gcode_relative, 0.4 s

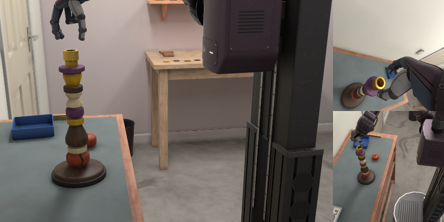R 470 33 1234, -1 0 -100, 76 -64 -1, 50, tips 13 8 104, 20 70 105, 5 71 105, -9 33 56, -18 33 50. Base. Camera 477 1033 1359, -22 -93 -30, -97 23 0

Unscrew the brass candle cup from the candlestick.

G91 G1 X0.3 Y-1.9 Z-20.4 A0.0 B0.0 C0.0 S40.2
M100 (thumb) -0.1 5.2 0.0
M100 (index) 0.0 -5.2 0.0
M100 (middle) 0.0 -4.3 -0.1
